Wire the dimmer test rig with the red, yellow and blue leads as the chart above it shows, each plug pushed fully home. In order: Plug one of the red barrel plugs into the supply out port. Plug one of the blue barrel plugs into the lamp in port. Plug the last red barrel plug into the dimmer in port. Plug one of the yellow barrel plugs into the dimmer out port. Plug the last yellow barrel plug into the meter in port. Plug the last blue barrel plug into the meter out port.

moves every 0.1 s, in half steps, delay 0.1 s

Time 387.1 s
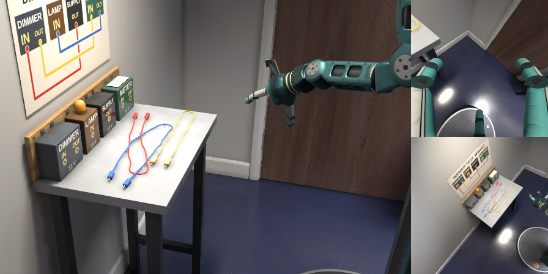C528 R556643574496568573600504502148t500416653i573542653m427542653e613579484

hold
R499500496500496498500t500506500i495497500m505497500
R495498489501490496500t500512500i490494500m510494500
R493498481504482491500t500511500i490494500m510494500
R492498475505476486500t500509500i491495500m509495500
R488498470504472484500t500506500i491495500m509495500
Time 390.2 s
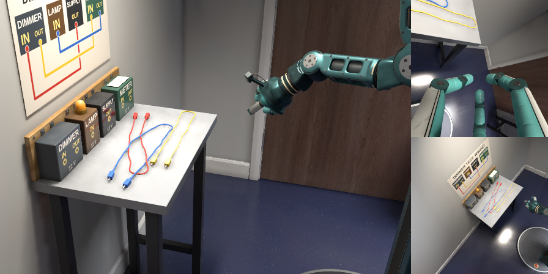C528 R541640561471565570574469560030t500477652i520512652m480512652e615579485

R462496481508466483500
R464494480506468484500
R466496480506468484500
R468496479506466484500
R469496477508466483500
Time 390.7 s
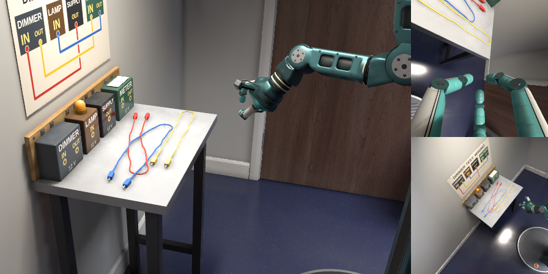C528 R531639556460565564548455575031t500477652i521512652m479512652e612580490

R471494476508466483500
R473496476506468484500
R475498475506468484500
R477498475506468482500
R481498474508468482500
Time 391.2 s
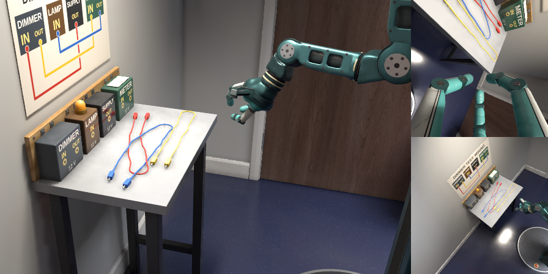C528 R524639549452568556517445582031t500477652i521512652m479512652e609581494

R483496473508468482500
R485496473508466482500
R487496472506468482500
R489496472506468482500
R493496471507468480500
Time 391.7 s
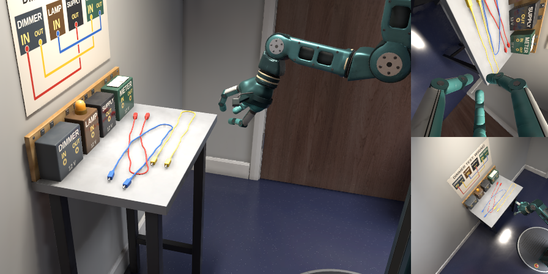C528 R519638541448573545480439577031t500477652i521512652m479512652e604581498

R495496470507468480500
R497494472505470480500
R501496471505470478500
R503496470507470478500
R505496472507470478500
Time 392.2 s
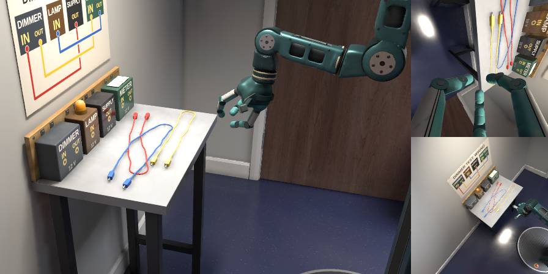C528 R519637533452580535449441563031t500477652i521512652m479512652e600581500

R510496473505474480500
R511496477504478483500
R510498483502482485500
R507498488501488489500
R504500493500494494500
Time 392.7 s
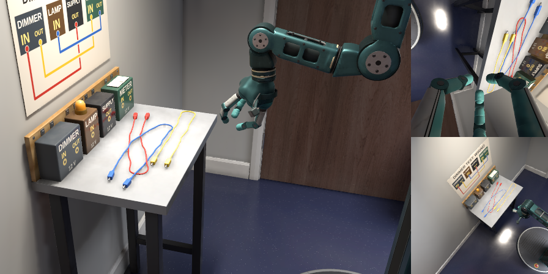C528 R522636528457585530431448551031t500477652i521512652m479512652e598581501

R501500498
hold
hold
R500504500
R500518500e500518500
R500534500e500536500
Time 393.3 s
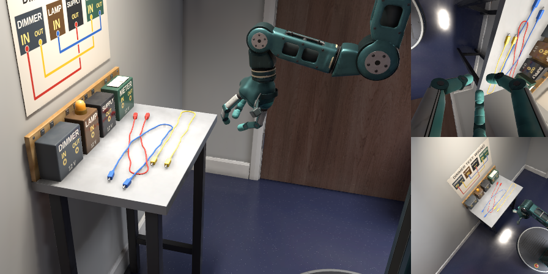C528 R522637527458586529430449549031t500477652i521512652m479512652e597582501

R502544500e500546500
R500542500e500544500
R500530500e500534500
hold
hold
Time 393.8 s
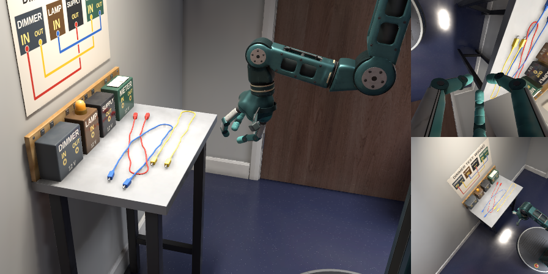C528 R522646527458586529430449549031t500477652i521512652m479512652e597591501

R500500500
hold
hold
B501500500
B507500497
B518500493
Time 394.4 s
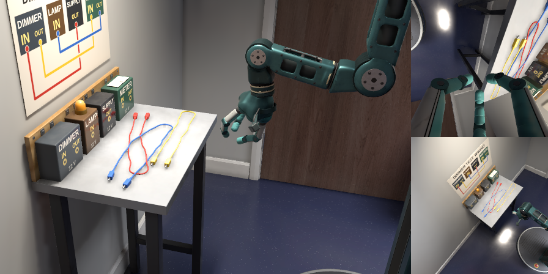C528 R522646527458586529430449549031t500477652i521512652m479512652e597591501

B530500489
B540499485
B549499481
B558499479
B564499478
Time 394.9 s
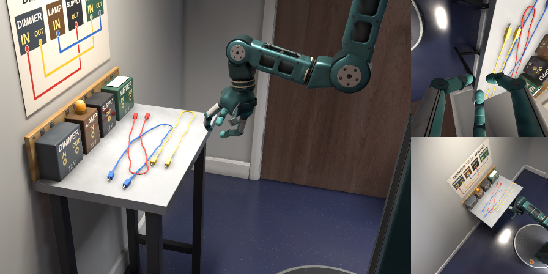C528 R506646538460586531432449553031t500477652i521512652m479512652e576591510

B568499475
B569498474
B569498474
B567498476
B564499478
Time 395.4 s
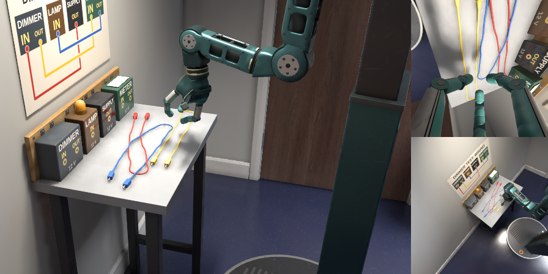C528 R480646558462586535437449558031t500477652i521512652m479512652e551591522

B558499480
B550499482
B540499484
B530499489
B519500494
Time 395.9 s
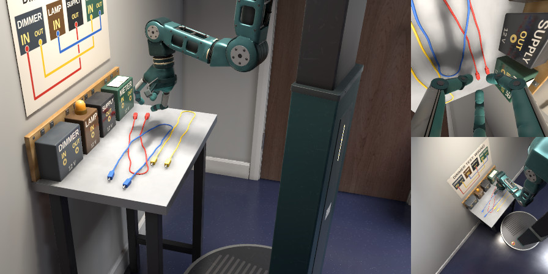C528 R457646577465586537441449563031t500477652i521512652m479512652e526591536

hold
hold
hold
hold
hold
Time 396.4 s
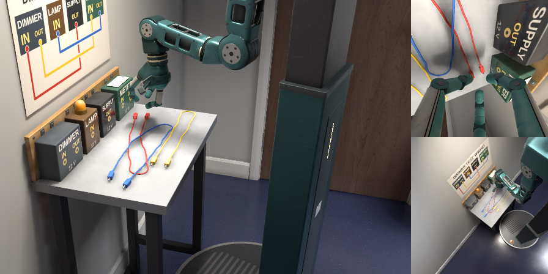C528 R454646580465586537442449563031t500477652i521512652m479512652e522591539

hold
hold
hold
Rt500502500
Rt500518497
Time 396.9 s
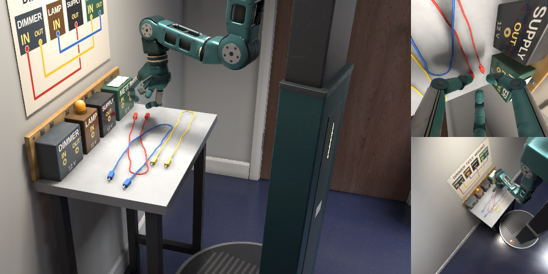C528 R454646580465586537442449563031t500477652i521512652m479512652e522591539

Rt500526488
Rt500528484
Rt500525481
Rt500520484
hold
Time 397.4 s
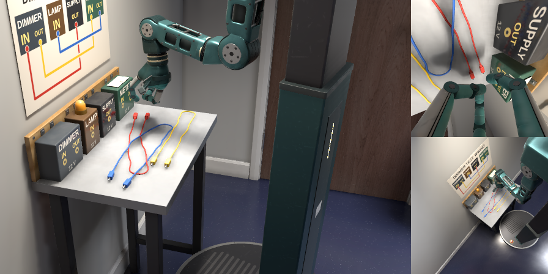C528 R454646580465586537442449563023t500512634i521512652m479512652e522591539

Rt500506494
Rt500502497
Rt500501495
Rt500500496
hold
Rt500500496
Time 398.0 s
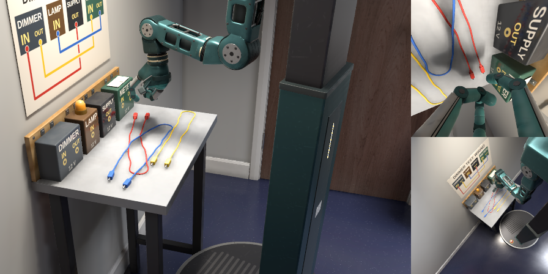C528 R454646580465586537442449563030t500522622i521512652m479512652e522591539

R498502500
R492510508496506501500
R486518518491512504500
R478528526485518506500
R473534532481524507500
R471532532481524507500t500500501
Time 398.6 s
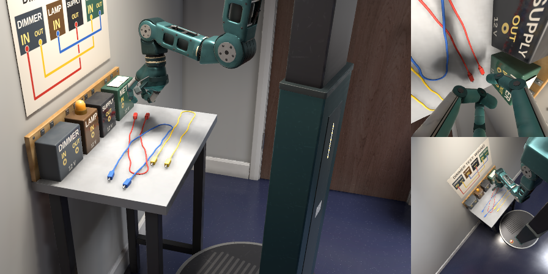C528 R452650583466587535448452570030t500522618i521512652m479512652e518591541

R476526527485520506500
R482520519491512504500t500500502
R489516513t500500502
Rt500500502
R499502502t500500502
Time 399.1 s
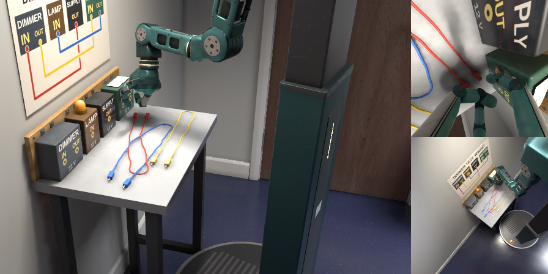C528 R446657589467590530461458582030t500522620i521512652m479512652e511589548

Rt500500503
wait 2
R500508498
R498518499498502500500
R498526500
R498528500500502500500
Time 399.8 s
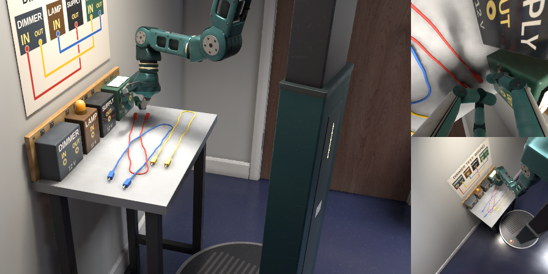C528 R446659590467590530462459583030t500522624i521512652m479512652e510589548

R500526500
R502522500
R502516500
R500512500
hold
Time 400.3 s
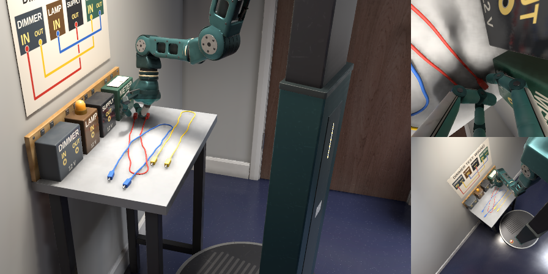C528 R446665590467590530462458583030t500523624i521512652m479512652e509589549

hold
hold
Ri492495500
Ri483490492
Ri482490490m510494500
Ri483490489m513492497
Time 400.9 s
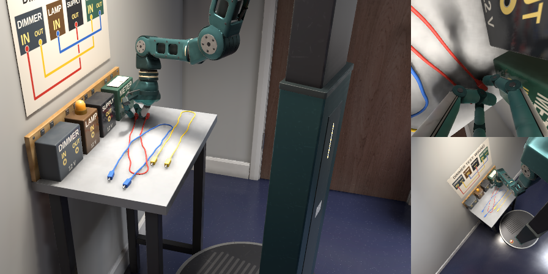C528 R446665590467590530462458583022t500523624i510506649m480512652e509589549

Ri484491487
R500504498i484491487
hold
Ri488493489
Ri490495492m514492494
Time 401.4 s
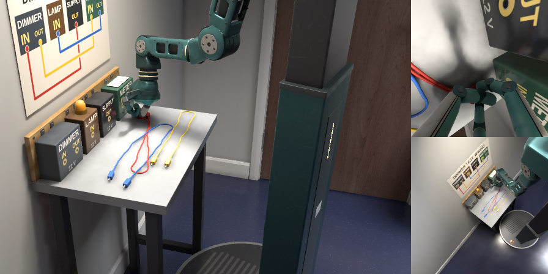C528 R446665589467589530462458582015t500523624i501501643m479512654e509589549

Ri493496495m514491494
Ri497498499m514490494
Ri499499501m513490494
hold
Ri507504507m501499496
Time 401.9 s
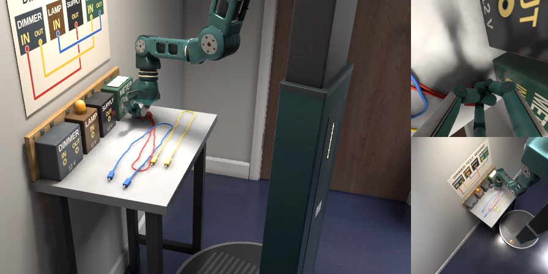C528 R445665589467589530462458582016t500523624i499499641m479512655e509589549

Ri512507505m499501497
Rm497502497
Ri509505499m499501497
Ri511507502m500500499
Ri511506504m502499501
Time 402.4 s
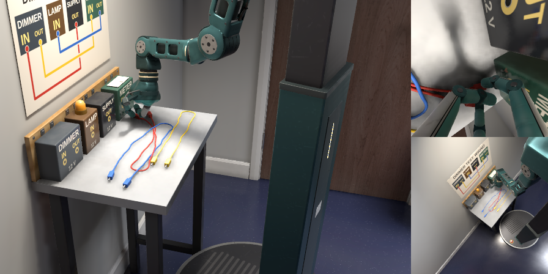C528 R446666589467590530462459583025t500523624i511507646m478513650e509589549

Ri508504505
Ri503502504
hold
Rm502499501
Rm502499502
Rm502499502
